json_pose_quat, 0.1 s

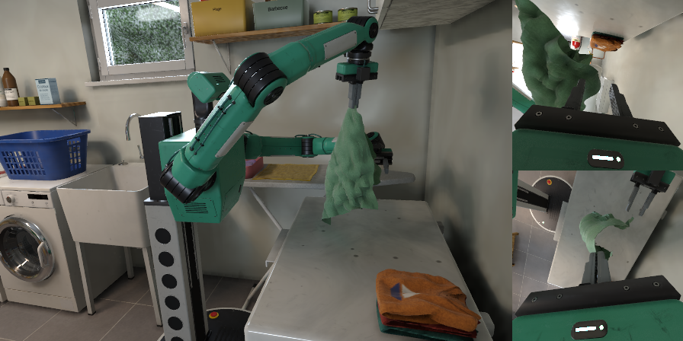R 563 -52 450, -8 16 -98, 87 49 0, 2. L 653 87 205, 1 -96 -26, 100 1 0, 42. Base. Camera 536 -1165 551, -24 93 -26, 97 24 -6
{"right": {"position": [0.563, -0.052, 0.450], "rotation": [0.075, -0.504, -0.859, -0.047], "gripper": 0.002}, "left": {"position": [0.653, 0.087, 0.205], "rotation": [0.431, 0.558, 0.566, -0.427], "gripper": 0.042}, "base": [0.000, 0.000, 0.000]}

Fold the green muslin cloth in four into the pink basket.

{"right": {"position": [0.563, -0.053, 0.450], "rotation": [0.075, -0.503, -0.860, -0.047], "gripper": 0.000}, "left": {"position": [0.654, 0.072, 0.200]}}
